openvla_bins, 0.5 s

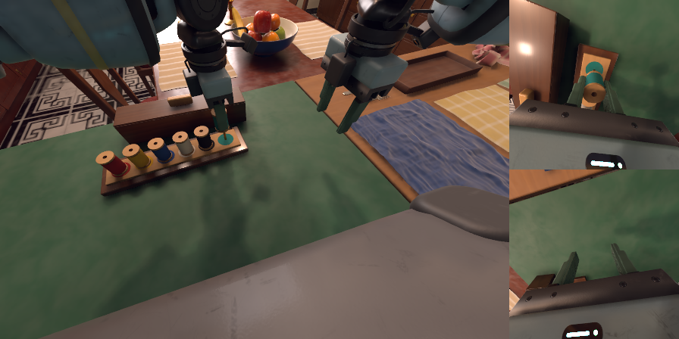R 159 -109 344, -1 54 84, 37 78 -50, 60. L -79 -116 392, 0 54 84, 38 78 -50, 31. Base. Camera 1137, 0 -54 -84

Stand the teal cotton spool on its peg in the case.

128 128 128 128 128 128 139 128 132 134 128 128 128 2 128 128 128
